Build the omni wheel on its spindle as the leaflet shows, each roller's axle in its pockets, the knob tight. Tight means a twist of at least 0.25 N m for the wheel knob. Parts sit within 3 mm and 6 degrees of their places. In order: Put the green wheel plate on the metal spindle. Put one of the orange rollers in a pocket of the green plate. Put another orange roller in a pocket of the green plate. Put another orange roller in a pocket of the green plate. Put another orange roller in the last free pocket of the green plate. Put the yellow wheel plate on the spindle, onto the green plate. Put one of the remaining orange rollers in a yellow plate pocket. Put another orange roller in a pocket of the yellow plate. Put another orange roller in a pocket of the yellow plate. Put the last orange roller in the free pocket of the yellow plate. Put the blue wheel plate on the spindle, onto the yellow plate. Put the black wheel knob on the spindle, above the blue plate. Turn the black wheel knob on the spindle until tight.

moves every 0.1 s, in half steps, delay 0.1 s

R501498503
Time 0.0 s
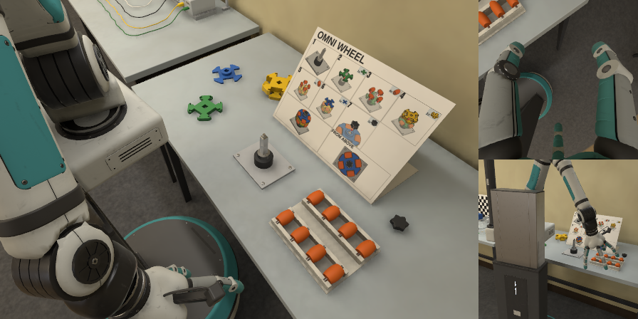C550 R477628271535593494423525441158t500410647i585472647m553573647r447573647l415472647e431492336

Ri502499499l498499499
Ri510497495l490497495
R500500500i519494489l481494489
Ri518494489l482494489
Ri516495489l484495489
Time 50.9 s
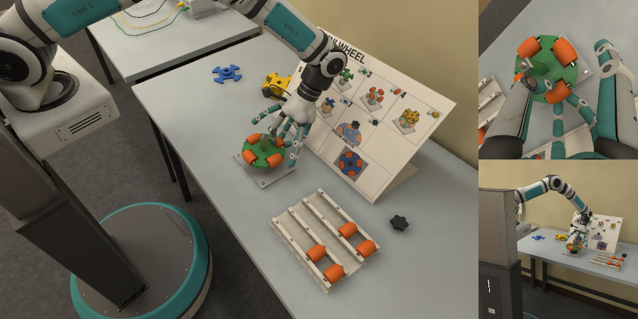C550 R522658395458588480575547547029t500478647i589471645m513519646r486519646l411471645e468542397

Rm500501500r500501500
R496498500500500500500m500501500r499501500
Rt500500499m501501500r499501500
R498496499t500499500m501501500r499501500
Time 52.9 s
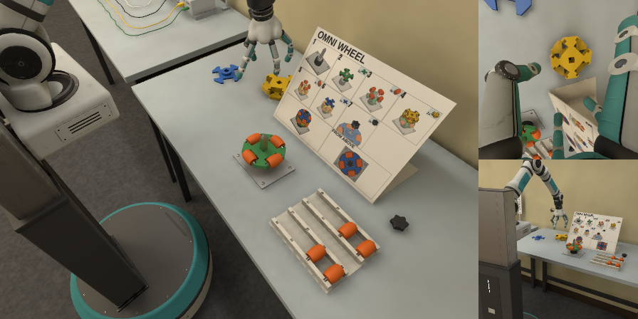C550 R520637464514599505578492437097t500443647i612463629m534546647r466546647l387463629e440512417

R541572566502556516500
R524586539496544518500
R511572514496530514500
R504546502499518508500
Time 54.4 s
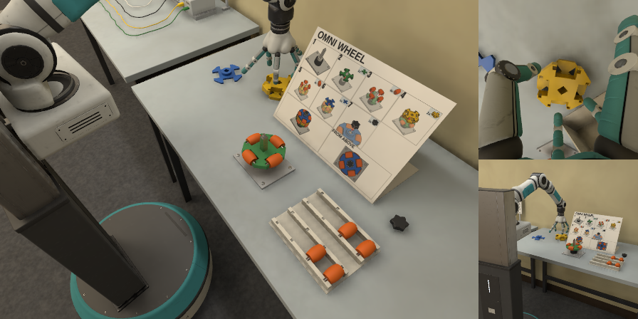C550 R527657477500600500544500410098t500443647i612463629m534546647r466546647l387463629e455540430

R499512497
R497526497
R497536497
R499536497500502500500
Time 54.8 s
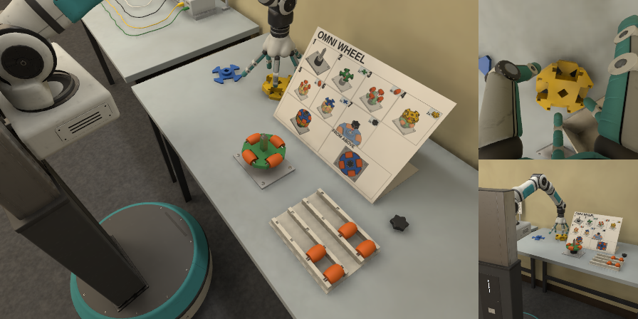C550 R527661477500600500544500410098t500443647i612463629m534546647r466546647l387463629e455542430

R501530498
R499520497
R499508497
hold
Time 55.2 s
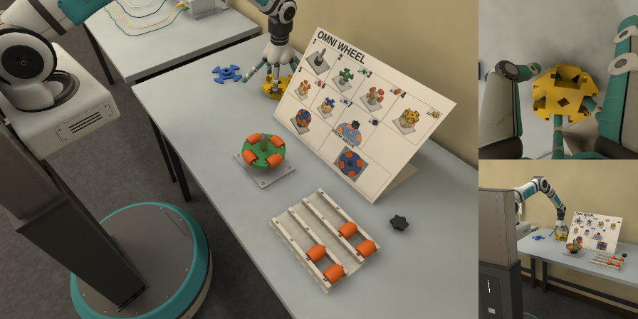C550 R527667477500600500543500410098t500443647i612463629m534546647r466546647l387463629e457546431

hold
Rt500502500m499499500r501499500
Rt500505500m497496500r503496500
Rt500509500m495493500r505493500
Rt500510500m493491500r507491500
Rm496494500r504494500
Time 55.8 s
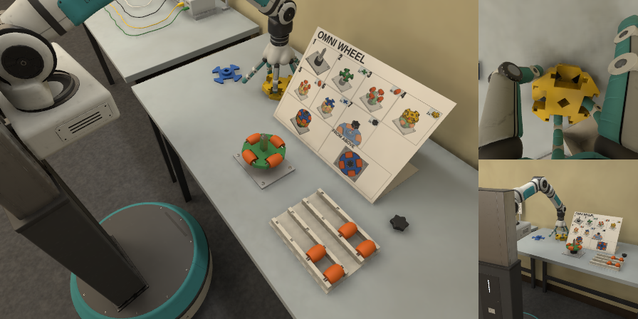C550 R527667477500600500543500410086t500449647i612463629m530541647r470541647l387463629e457546431

Rt500505499i499500501m498497499r502497499l501500501
Rt500513496i495502505m494492497r506492497l504501503
Rt500520493i494502505m490486495r511486495l506502505
R498494499i494502505l506502505
R499480497t500521494i494502505m488484496r512484496l506502505
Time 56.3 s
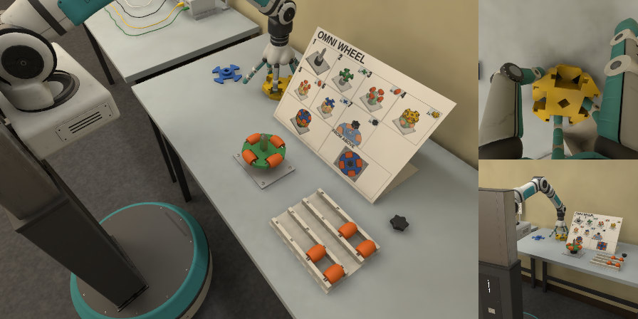C550 R527667477500600500543500410082t500452646i609465633m529540646r471540646l391464633e457546431

R497462497i494502505l506502505
R480436487500498500500i494502505l506502504
R457418473m488484495l506502504
R430420456500498500500l506502504
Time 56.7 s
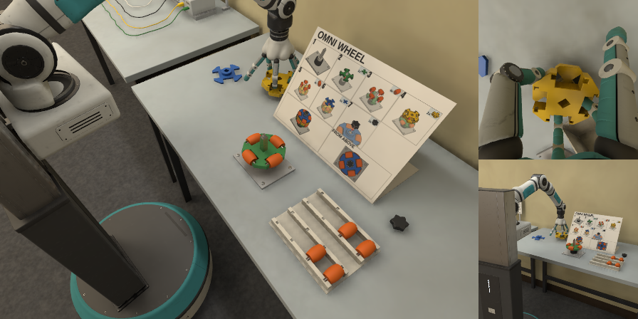C550 R526660476500600500543500410081t500452646i602467639m529540647r471540647l398467638e455540430

R409434443500498500500l506502504
R395450435500496500500l506502504
R393458431499496502500
R396464424499496502500
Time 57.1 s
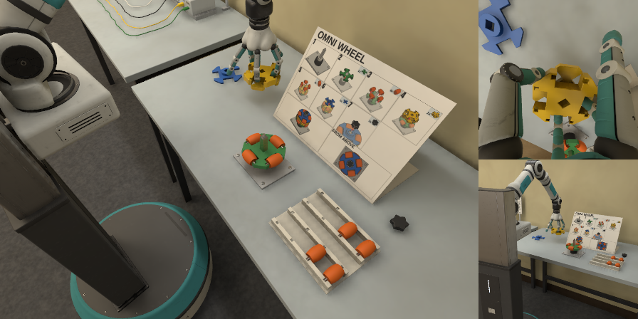C550 R508646465501600501545500411081t500452646i600468640m529540647r471540647l405469643e442517422

R406464415497496501500
R423464401497496501500r512484495l499500499
R448462390499496502500
R482462381499496502500
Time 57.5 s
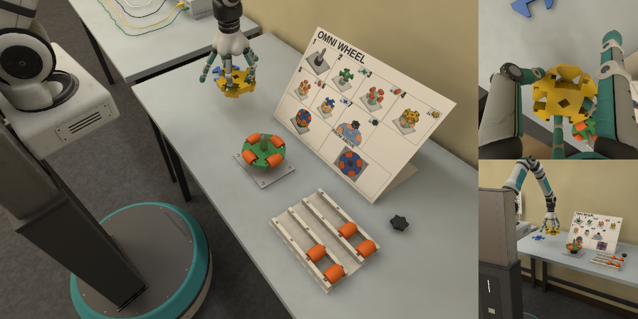C550 R488639447501600500548500412081t500452646i600468640m529540647r471540647l407470644e428501411

R512462377499496502500l502501501
R541464381499496502500
R559468384497496501500
R569474386497496501500
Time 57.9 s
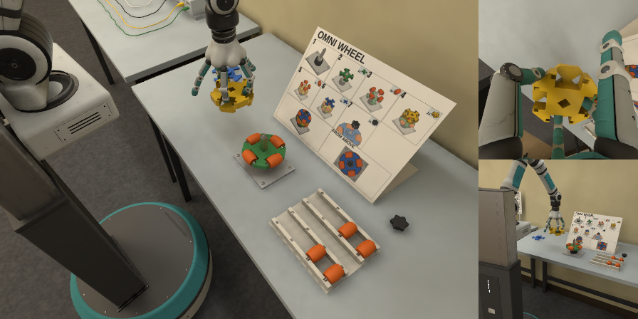C550 R489632422500600501551501414081t500452646i600468640m529540647r471540647l408470644e422495398

R572480390498496499500
R568494399498496499500
R558510412
R538522443
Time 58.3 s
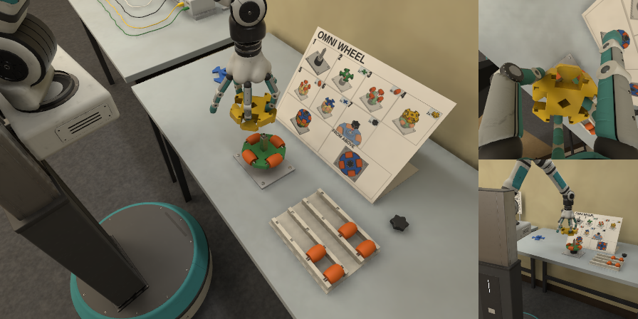C550 R503628399500600501553501415081t500452646i600468640m529540647r471540647l409470644e428497390

R518524473
R505514493
hold
hold
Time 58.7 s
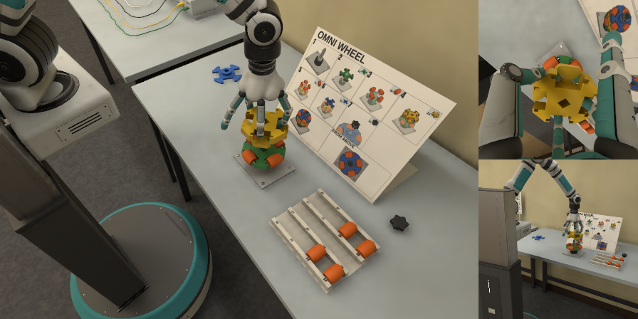C550 R509633392499600500553501416081t500452646i600468640m529540647r471540647l409470644e435501388

hold
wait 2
R496498500t500520495m487485495l501500500
hold
Rl502500500
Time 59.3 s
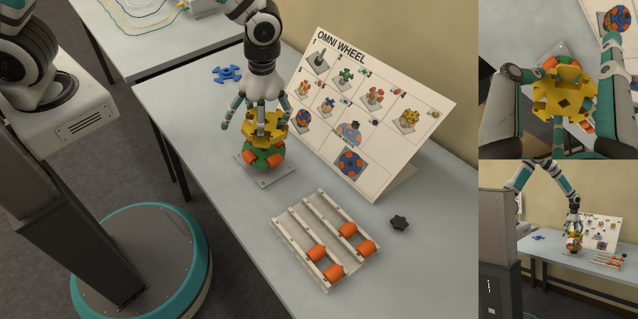C550 R509633392500600500553500415081t500452646i600468640m529540647r471540647l409471645e434501388

hold
hold
R498504499
R498512499498498499500
R497516501
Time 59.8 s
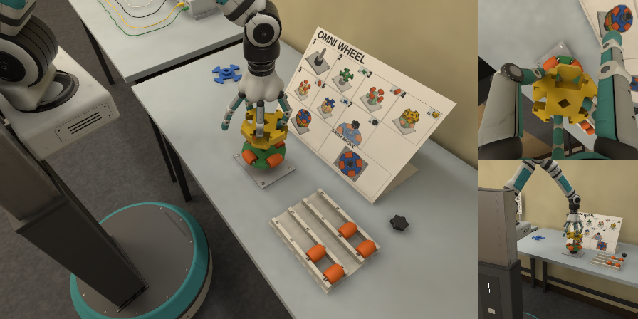C550 R509634392500600500554500416081t500452646i600468640m529540647r471540647l411471645e435501388

R497516501
R498516499
R496518498
R498522499
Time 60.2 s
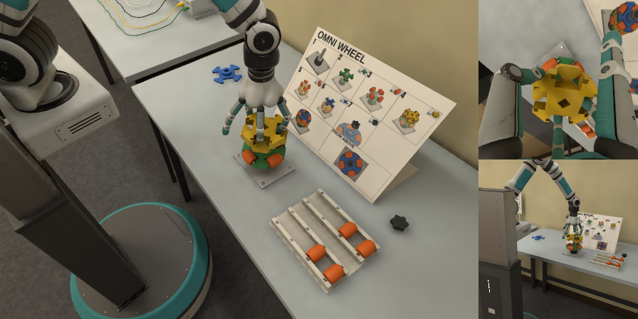C550 R509639392500600499554500416081t500452646i600468640m529540647r471540647l411471645e437503388

R498528499
R498534499
R498536499
R498528499
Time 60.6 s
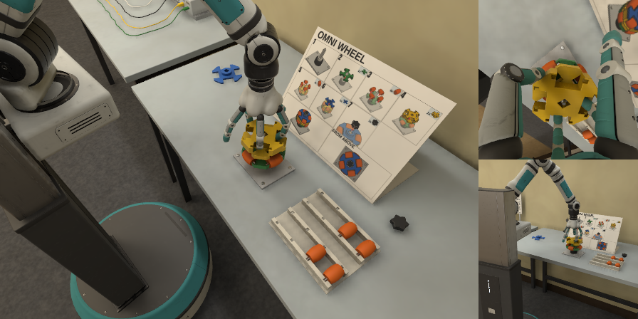C550 R509646392500600499554500416081t500452646i600468640m528540647r471540647l411471645e441506389

R498518499
R498514499
R498512499
hold
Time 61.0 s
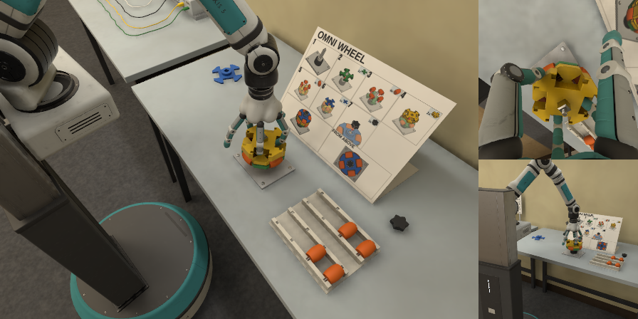C550 R509651392500600499554500416081t500452646i600468640m528540646r471539647l411471645e445509389

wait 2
R497500501t500515496m491488497r511489496
Rt500505499m497496499r504496499
Rt500499500m501500500r500500501
Rr499500500
Rt500499500m500501500
Rt500499500m500501500r500500499
